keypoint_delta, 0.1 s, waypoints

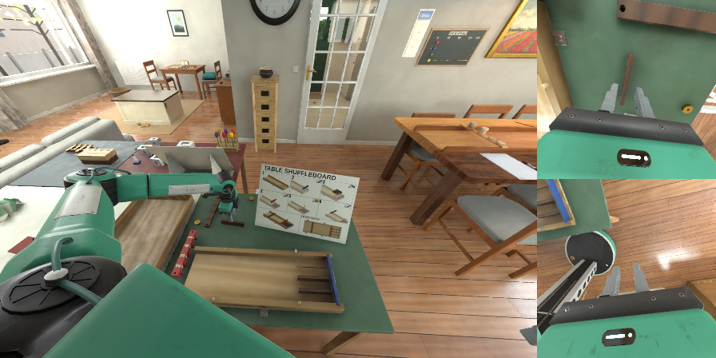R 464 399 58, 0 100 0, 100 0 -4, 24. L -173 673 526, -1 100 -1, 16 1 99, 32. Base. Head 26 40. Camera 740, 0 65 76, 100 0 0

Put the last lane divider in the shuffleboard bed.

R500500501500500498500500498 L500525500501500500499500500 B500500500 E499500
